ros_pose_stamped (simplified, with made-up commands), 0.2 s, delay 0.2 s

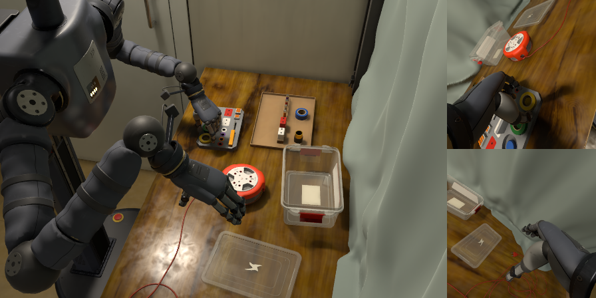R 490 -312 383, 0 0 -100, 100 0 0, 96, tips 15 -12 123, 21 106 124, 4 106 125, -13 107 122, -28 104 102. L 338 235 40, 1 -2 -100, -78 63 -2, 39, tips 15 -10 124, 15 -83 126, 7 -44 72, -10 -39 62, -21 -39 56. Base. Camera 646 -854 1123, -16 68 -72, 98 19 -4
right_pose: {position: {x: 0.4896, y: -0.3122, z: 0.3827}, orientation: {x: -0.707, y: -0.707, z: 0.000, w: 0.000}}
right_gripper: {position: 0.0960}
right_thumb: {thumb_x: 0.0149, thumb_y: -0.0120, thumb_z: 0.1231}
right_index: {index_x: 0.0211, index_y: 0.1056, index_z: 0.1242}
right_middle: {middle_x: 0.0039, middle_y: 0.1063, middle_z: 0.1253}
right_ring: {ring_x: -0.0125, ring_y: 0.1067, ring_z: 0.1216}
right_little: {little_x: -0.0281, little_y: 0.1044, little_z: 0.1022}
left_pose: {position: {x: 0.3381, y: 0.2345, z: 0.0397}, orientation: {x: -0.432, y: 0.902, z: -0.010, w: 0.002}}
left_gripper: {position: 0.0387}
left_thumb: {thumb_x: 0.0151, thumb_y: -0.0100, thumb_z: 0.1244}
left_index: {index_x: 0.0151, index_y: -0.0835, index_z: 0.1258}
left_middle: {middle_x: 0.0066, middle_y: -0.0438, middle_z: 0.0719}
left_ring: {ring_x: -0.0096, ring_y: -0.0395, ring_z: 0.0623}
left_little: {little_x: -0.0211, little_y: -0.0389, little_z: 0.0561}
base: {forward: 0.0000, left: 0.0000, turn_left: 0.000}

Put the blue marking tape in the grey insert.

right_pose: {position: {x: 0.4897, y: -0.3123, z: 0.3827}, orientation: {x: -0.707, y: -0.707, z: 0.000, w: 0.000}}
left_pose: {position: {x: 0.3733, y: 0.2559, z: 0.0755}, orientation: {x: -0.475, y: 0.880, z: -0.010, w: 0.004}}
left_gripper: {position: 0.0391}
left_thumb: {thumb_x: 0.0155, thumb_y: -0.0091, thumb_z: 0.1244}
left_index: {index_x: 0.0151, index_y: -0.0841, index_z: 0.1258}
left_middle: {middle_x: 0.0066, middle_y: -0.0439, middle_z: 0.0736}
left_ring: {ring_x: -0.0096, ring_y: -0.0394, ring_z: 0.0654}
left_little: {little_x: -0.0204, little_y: -0.0382, little_z: 0.0578}
